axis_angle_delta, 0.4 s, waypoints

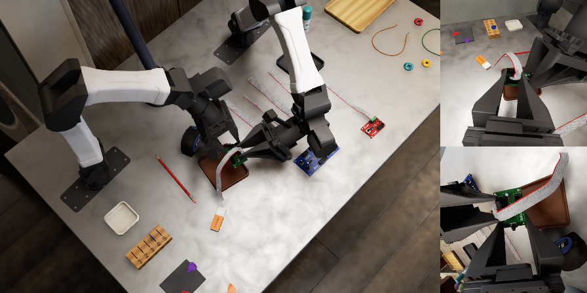R 306 -32 97, 40 23 -89, -37 -84 -38, 39. L 338 -33 124, -39 -81 -44, -86 49 -14, 24. Camera 684 -456 1246, -31 32 -90, 75 66 -3

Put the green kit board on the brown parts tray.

right gripper: 2.9
left position: 0.9 1.2 -0.4; rotation: -0.41 -0.85 0.32 5.2
